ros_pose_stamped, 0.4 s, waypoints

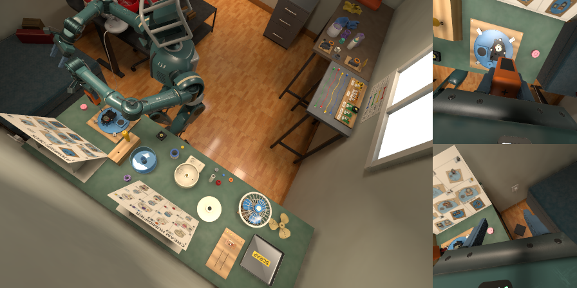R 566 -274 281, 70 11 -70, 15 -99 -1, 78. L 485 -19 256, 0 0 -100, 45 -89 0, 42. Base. Camera 426 801 1273, -35 -25 -91, -84 51 18
right_pose: {position: {x: 0.5661, y: -0.2738, z: 0.2815}, orientation: {x: -0.921, y: -0.069, z: -0.383, w: 0.032}}
right_gripper: {position: 0.0776}
left_pose: {position: {x: 0.4852, y: -0.0189, z: 0.2560}, orientation: {x: 0.973, y: 0.231, z: 0.001, w: 0.000}}
left_gripper: {position: 0.0418}
base: {forward: 0.0000, left: 0.0000, turn_left: 0.000}

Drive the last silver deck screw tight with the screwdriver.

right_pose: {position: {x: 0.5658, y: -0.2739, z: 0.2811}, orientation: {x: -0.921, y: -0.069, z: -0.383, w: 0.032}}
left_pose: {position: {x: 0.4859, y: -0.0177, z: 0.2389}, orientation: {x: 0.973, y: 0.231, z: -0.003, w: 0.000}}
left_gripper: {position: 0.0319}
base: {forward: 0.0000, left: -0.0001, turn_left: 0.000}
